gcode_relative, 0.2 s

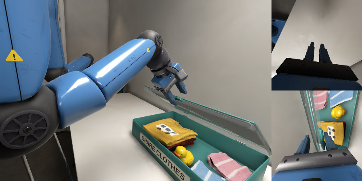R 497 -111 1052, 67 0 -74, -74 0 -67, 49. L 311 504 942, 9 0 -100, 87 49 8, 20. Base. Camera 124 -422 1169, 51 83 -22, 86 -51 6

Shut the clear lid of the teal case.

T1 G91 G1 X-12.4 Y0.0 Z-17.8 A0.1 B-0.6 C0.0 S48.5
